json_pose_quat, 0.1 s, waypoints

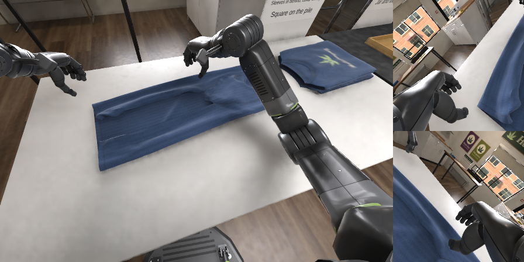R 649 -88 107, 24 11 -96, 81 53 27, 47, tips 15 16 124, 21 78 125, 4 78 125, -12 78 122, -28 80 109. L 617 290 100, 14 -3 -99, -96 24 -15, 46, tips 15 -17 125, 21 -78 125, 4 -78 125, -13 -78 122, -28 -80 109. Base. Head -9 46. Camera 156 -11 449, 56 -11 -82, -15 -99 3
{"right": {"position": [0.649, -0.088, 0.107], "rotation": [0.080, 0.473, 0.871, 0.109], "gripper": 0.047, "thumb": [0.015, 0.016, 0.124], "index": [0.021, 0.078, 0.125], "middle": [0.004, 0.078, 0.125], "ring": [-0.012, 0.078, 0.122], "little": [-0.028, 0.080, 0.109]}, "left": {"position": [0.617, 0.290, 0.100], "rotation": [0.048, -0.612, 0.787, -0.056], "gripper": 0.046, "thumb": [0.015, -0.017, 0.125], "index": [0.021, -0.078, 0.125], "middle": [0.004, -0.078, 0.125], "ring": [-0.013, -0.078, 0.122], "little": [-0.028, -0.080, 0.109]}, "base": [0.000, 0.000, 0.000], "head": [-0.151, 0.798]}

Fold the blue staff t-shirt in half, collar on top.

{"right": {"position": [0.629, -0.069, 0.106], "rotation": [0.070, 0.439, 0.890, 0.104], "little": [-0.028, 0.081, 0.109]}, "left": {"position": [0.617, 0.291, 0.100], "rotation": [0.046, -0.593, 0.802, -0.057], "gripper": 0.047, "index": [0.021, -0.077, 0.125]}, "head": [-0.153, 0.798]}
